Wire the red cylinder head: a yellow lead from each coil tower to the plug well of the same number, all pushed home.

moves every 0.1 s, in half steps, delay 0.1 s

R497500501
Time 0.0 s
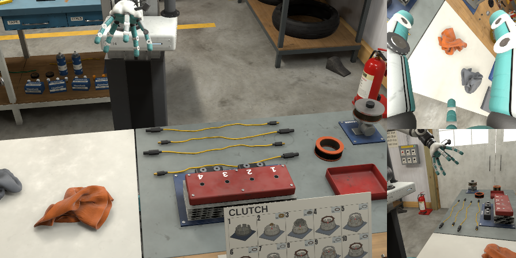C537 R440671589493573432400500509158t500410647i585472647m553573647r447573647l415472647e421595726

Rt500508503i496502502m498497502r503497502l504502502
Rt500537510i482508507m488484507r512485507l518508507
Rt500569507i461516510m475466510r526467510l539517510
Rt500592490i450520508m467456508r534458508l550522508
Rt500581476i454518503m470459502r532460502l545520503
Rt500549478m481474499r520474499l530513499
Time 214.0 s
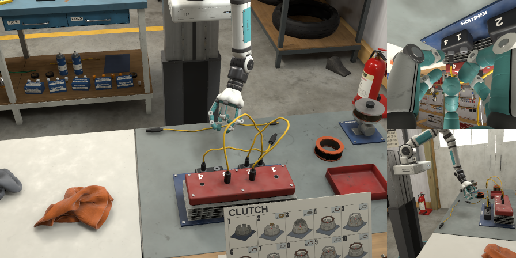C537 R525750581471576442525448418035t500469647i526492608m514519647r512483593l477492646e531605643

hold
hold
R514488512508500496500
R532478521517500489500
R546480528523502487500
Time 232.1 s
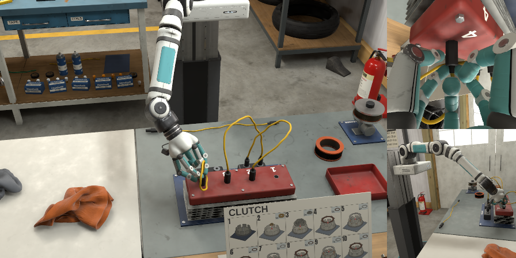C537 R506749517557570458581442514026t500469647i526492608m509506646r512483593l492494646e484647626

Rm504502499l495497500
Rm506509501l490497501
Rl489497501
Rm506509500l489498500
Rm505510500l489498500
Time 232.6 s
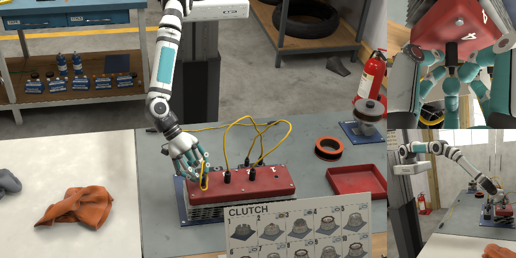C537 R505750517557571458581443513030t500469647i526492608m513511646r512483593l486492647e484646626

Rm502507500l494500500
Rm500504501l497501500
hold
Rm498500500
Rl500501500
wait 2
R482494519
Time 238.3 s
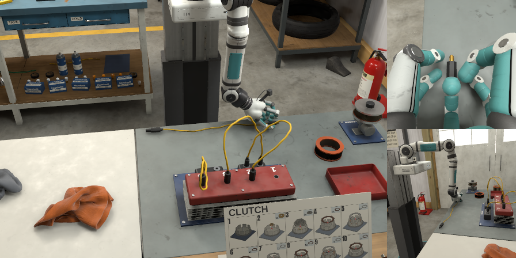C537 R583786638576565508454561436035t500469647i526492608m514520646r512483593l477492647e535643632

Rm494491500l510503500
Rm493491499l510503499
Rm493492499l510504499
Rm492492498
Rm491493498l510505498
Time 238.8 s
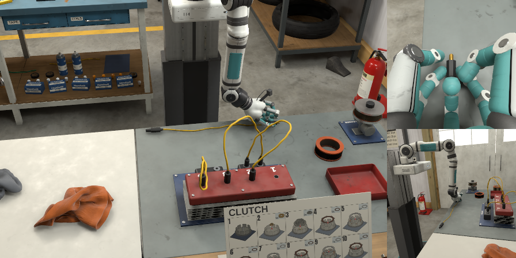C537 R583786638576565508454561436028t500469647i526492608m509511649r512483593l486494649e535643632

Rm489491495l512507495
Rl512508495
Rm489492494
hold
hold
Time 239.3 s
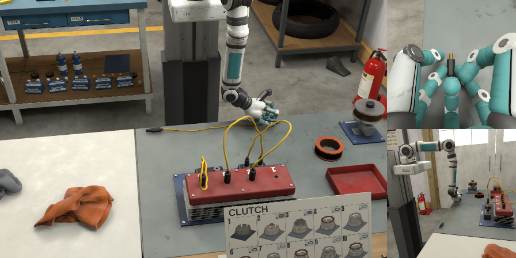C537 R583786638576565508454561436027t500469647i526492608m508509650r512483593l487495651e535643632

R499480497
R496456492
R485434483
R475416469499498502500
R466408453494494513500
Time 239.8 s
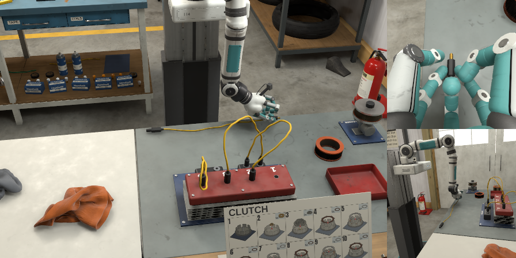C537 R581775635575565508454561435027t500469647i526492608m508510651r512483593l487496651e533635632

R458408444487490523500
R454412436483486529500
R451420429482484534500
R449430425480482537500
R448440422479482539500
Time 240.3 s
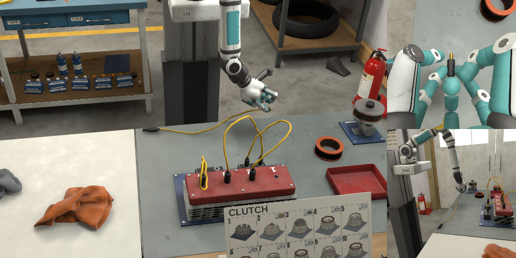C537 R569753618557582505450540423027t500469647i526492608m508510651r512483593l487496651e524605640

R450454426480484537500
R454464431480484534500
R458474436481484533500
R461480443482486531500
R463488447483488529500
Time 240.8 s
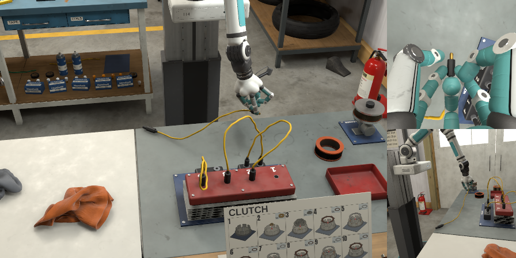C537 R556743598528596495455509411027t500469647i526492608m508510651r512483593l487496651e522593647

R465492448484488528500
R464496450484488528500
R464500450484488528500
R463504451484488528500
R464506452484488528500
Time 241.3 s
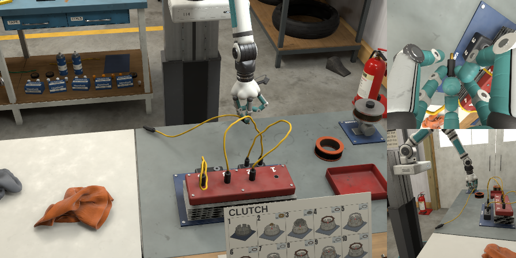C537 R546742583504598483466485407027t500469647i526492608m507510650r512483593l487495651e523594647

R464510450484488528500
R461516450484486528500
R461520447483486529500
R458528444481486533500
R456534440480484534500
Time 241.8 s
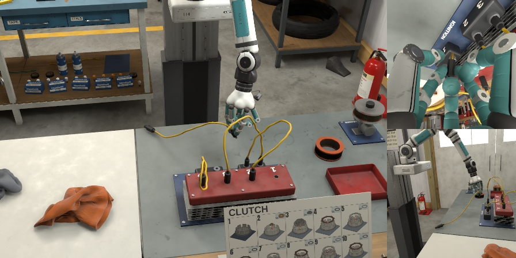C537 R535746568482593467485465408027t500469647i526492608m507510650r512483593l487495651e526601643

R456540440480484534500
R458542444481486533500
R466536458484488528500
R476526472488492518500
R486514488493496510500
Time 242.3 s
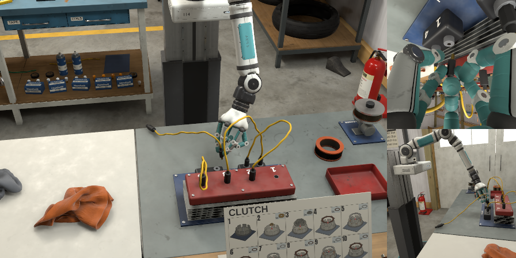C537 R525756553464579450508449414027t500469647i526492608m507510650r512483593l487495651e528618635

R494504498
hold
hold
hold
hold
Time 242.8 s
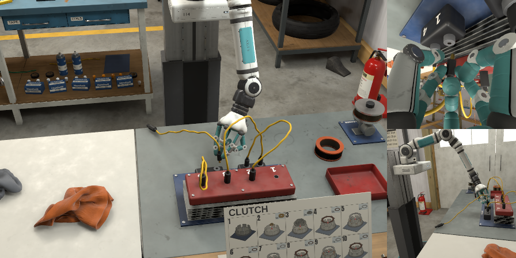C537 R524757552462577448510448415027t500469647i526492608m507511651r512483593l486494652e529621634

hold
R497500505
hold
R496498502
hold
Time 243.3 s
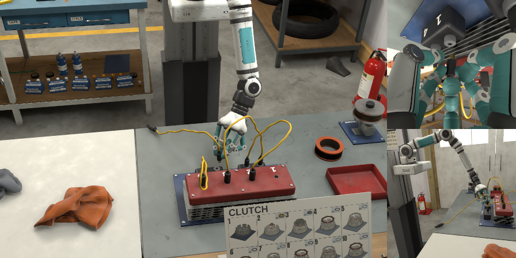C537 R524757552462577448510448415027t500469647i526492608m507511651r512483593l486494652e529622634

hold
R497500501502500501500
R496506499508500506500
R493514496516500508500
R493518496518500509500
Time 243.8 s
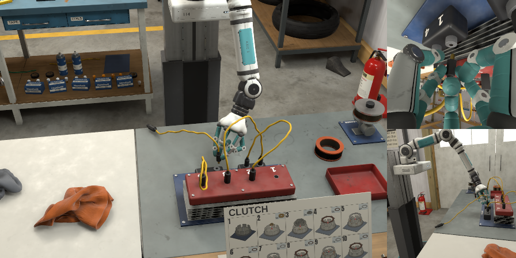C537 R523758552461577451511451414027t500469647i526492608m508511651r512483593l486494652e529623634

R497516498514500507500
R500508500
R499500502502500501500
hold
hold
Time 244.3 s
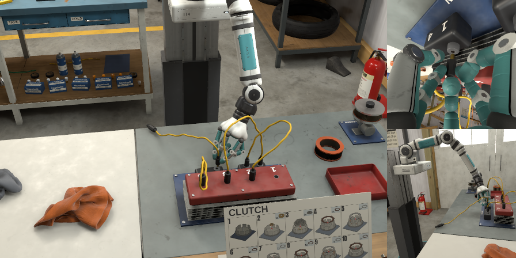C537 R523761551456580459514460409027t500469647i526492608m507511651r512483593l486494652e529628632

R494502501
R493506500
R494508498
R494508498
R497508501
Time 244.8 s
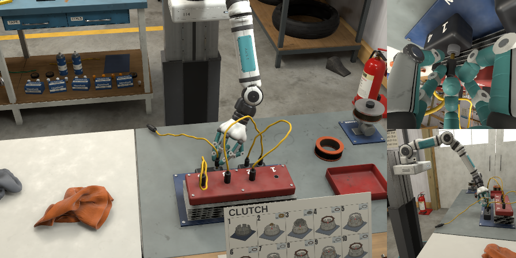C537 R522763550456580459514460409027t500469647i526492608m508511651r512483593l486494652e529629632

R499506502
hold
R498502503
hold
hold
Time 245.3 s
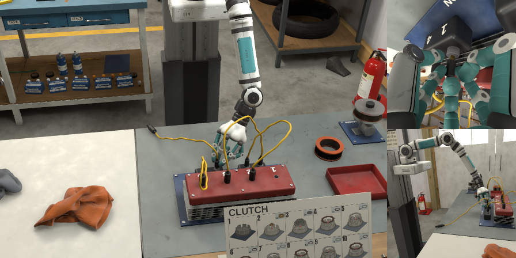C537 R522764550456580458514460409028t500469647i526492608m507512651r512483593l485494652e529631632

hold
hold
R497504505
R497508505
R497512505
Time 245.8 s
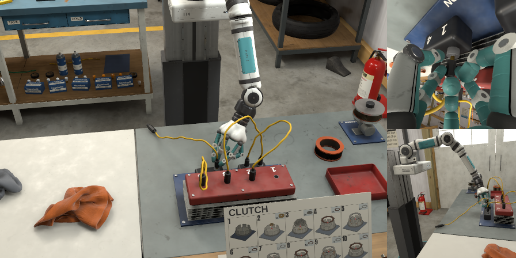C537 R522764550456580458514460409028t500469647i526492608m506512651r512483593l485494652e529631632

R497514505
R497512505
hold
hold
hold
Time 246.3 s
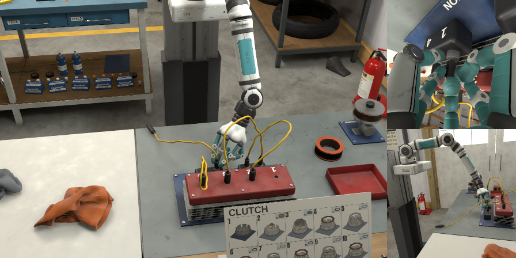C537 R522766551456580458514460409028t500469647i526492608m505513651r512483593l484495652e529632631

Rm500499499l504503497
Rm508507501l490496501
Rm510506501
Rm511506501l490495500
Rm508507500l490496500
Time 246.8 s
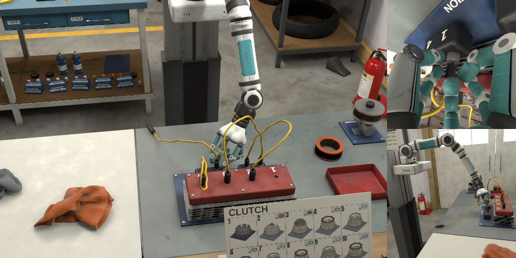C537 R522767551456580459514460409033t500469647i526492608m512518652r512483593l477492653e529633631

Rm503504499l491497499
Rm500502498l497500498
Rm498499497l502501497
Rm498498496l506502496
Rl506502496
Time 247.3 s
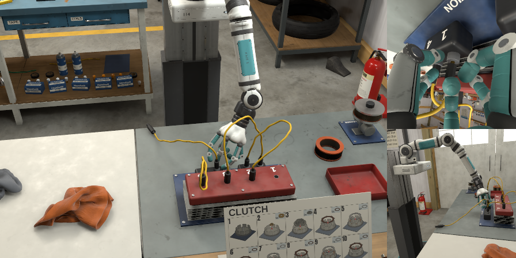C537 R522767551456580459514460409036t500469647i526492608m515521650r512483593l471490651e529632631

hold
hold
R493488500492500497500
R489478498484500492500
R489476498482500491500
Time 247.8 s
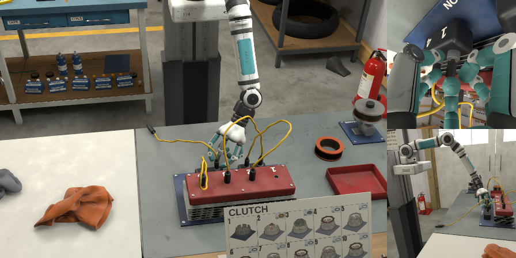C537 R522765550458579455513457411035t500469647i526492608m514520647r512483593l476492647e529631631

R489478498484500492500
R493486500
R497492501497500498500
R499498502
hold
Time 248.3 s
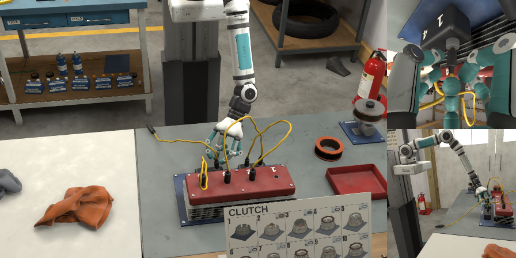C537 R520762550462577448510448415035t500469647i526492608m514520647r512483593l476492647e527626632

Rm494492500l510503500
Rm494491500
Rm494491500l510504500
Rm493489497l512504498
Rm493491497l511504497
Rl509503497
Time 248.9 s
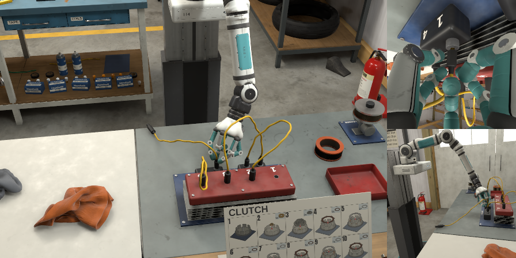C537 R520762550462576448510448415027t500469647i526492608m508510647r512483593l487496647e527626632

Rm493491495l513504494
Rm490488492l515505492
Rm488486489
Rm486485487
Rm484485485
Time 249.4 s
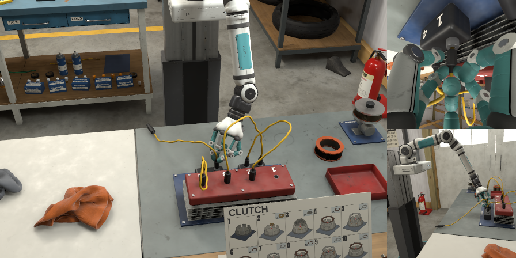C537 R520761550462576448510448415025t500469647i526492608m506507647r512483593l490495648e527626632

Rm483485485
hold
R498504503
R498514506
R501528510
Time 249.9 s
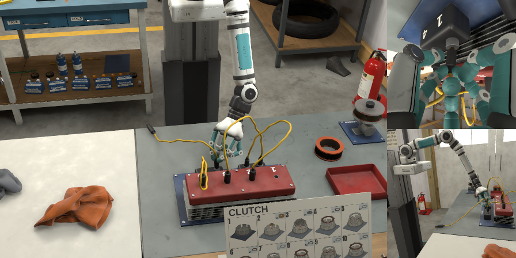C537 R520761550461576448510448415024t500469647i526492608m505506646r512483593l490495648e527626632

R501540513
R498548513m501491496
R497556515m507483493
R496562514m505479491
R496560509m501473487
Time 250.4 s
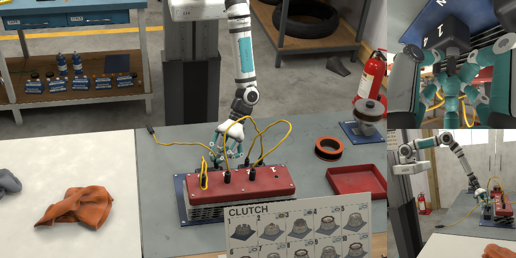C537 R522765552460574446511445417031t500469647i526492608m496518646r512483593l480506649e529630632

Rm502473489
hold
hold
R491554513
R491556521
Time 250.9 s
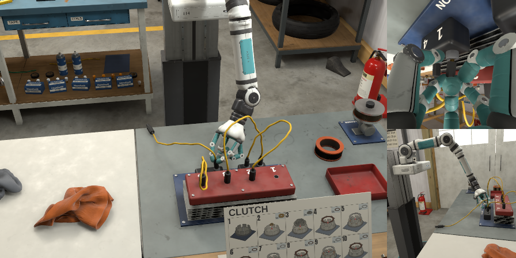C537 R522766552459573445511444418033t500469647i526492608m493521645r512483593l477510649e530632632

R488556518
R485554512
R486552507
R489552505
R493552507
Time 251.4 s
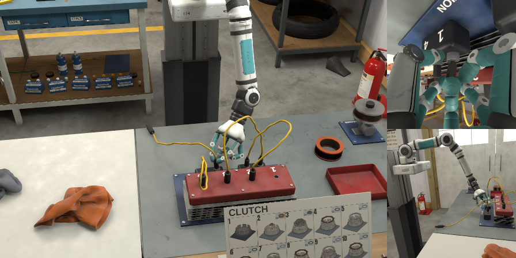C537 R522767553460572444512444418035t500469647i526492608m492524645r512483593l476512649e530632632

R495552511
R492552512
R488552511
hold
hold
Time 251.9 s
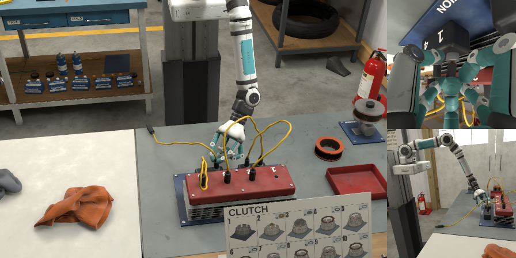C537 R523767553459572444512444418036t500469647i526492608m492525645r512483593l476513649e530632632

R492556519
R493562524512496493500
R487560523513486494500
R480558516514480493500
R481558507514496493500
R489558502514518493500
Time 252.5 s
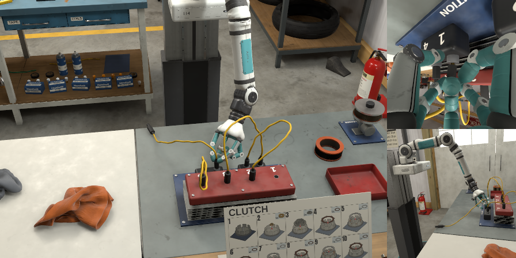C537 R523768554464572440519443420038t500469647i526492608m491527645r512483593l475515648e529631632

R497558505514530493500
R499556509516528491500
R493556514516506491500
R483556518514484493500
R481550518513484494500
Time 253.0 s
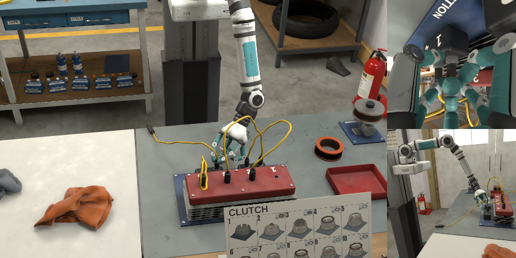C537 R524769553456572446506443418037t500469647i526492608m492527646r512483593l475516648e532635632

hold
hold
hold
R484534509
R482518502
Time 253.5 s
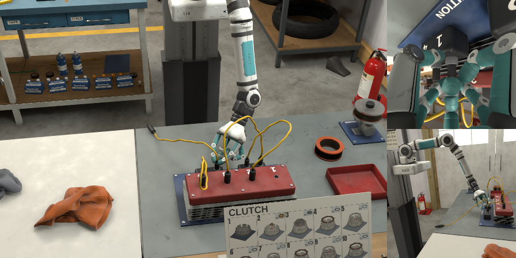C537 R523769553460572443513443419037t500469647i526492608m493527646r512483593l476516648e531633632

R482506495
R486498493
R488492492
R489484491m497478488
R493488496l515504491
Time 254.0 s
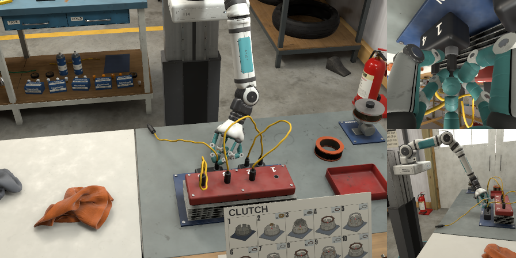C537 R521764550461575447511446416026t500469647i526492608m505510646r512483593l488499648e528629632

R496494502m493485490l512509492
Rm493485489
hold
Rm502501498l495500500
Rm506509500l490496501
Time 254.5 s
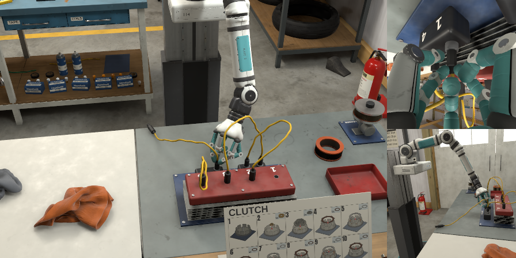C537 R521763549462576448511447416026t500469647i526492608m510505645r512483593l491495648e527628632

Rm505510500l490496501
Rm504510500l490496500
Rm504511501l491498500
Rm501507502l494500499
Rl497501499
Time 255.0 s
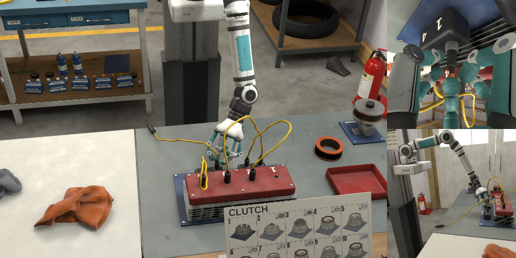C537 R521763550462576448511448415034t500469647i526492608m516517645r512483593l479492647e527627632

Rm499501501
hold
Rm499500500
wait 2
R508496520
R517492543503500502500
R518486570512498508500
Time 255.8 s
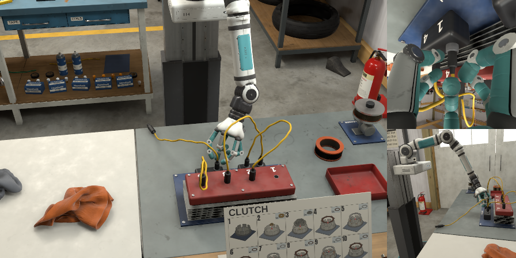C537 R522763552462576448511448415035t500469647i526492608m515520646r512483593l477493647e528627632

R507484591522494514500
R481484598531492518500
R455486597538492518500
R433490590542490516500
R417494582543488514500
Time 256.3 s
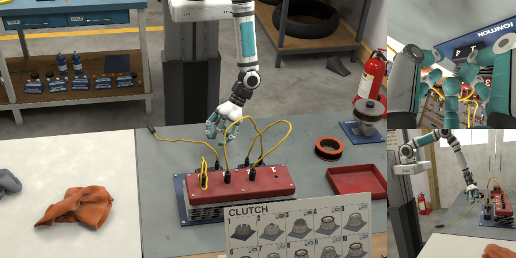C537 R518759577453581465523473406035t500469647i526492608m515520646r512483593l477493647e531616637

R408496573544488513500
R404498568545488508500
R401502562546486507500
R399506558547482505500
R401512552549482502500
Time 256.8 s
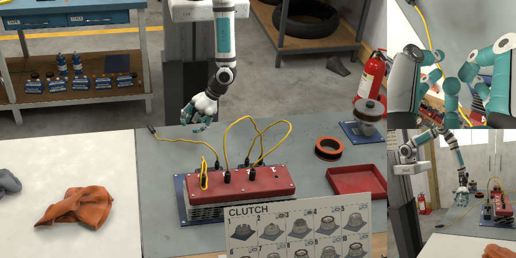C537 R493759596449586494537515408035t500469647i526492608m515520646r512483593l477493647e518610635

R404514547552482498500
R411518540553482497500
R422520535552482494500
R432524530551484488500
R443528525550486485500
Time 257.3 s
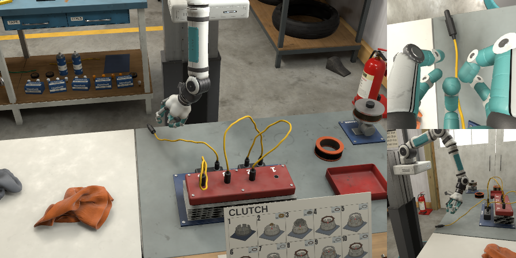C537 R469764608450583527552553433035t500469647i526492608m515520646r512483593l477493647e501616630

R455532521551488481500
R463534519549490477500
R472534517543492476500
R480536516537494474500
R488532514528496476500
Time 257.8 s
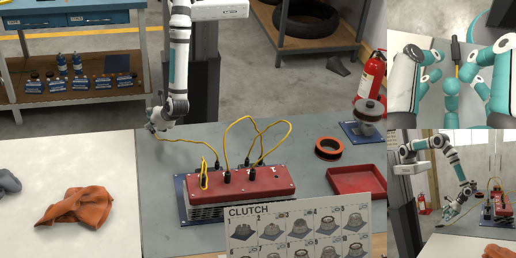C537 R459773614462573557569563465035t500469647i526492608m515520646r512483593l477493647e489635626

R492526512519498482500
R496514507509498489500
hold
hold
hold
hold
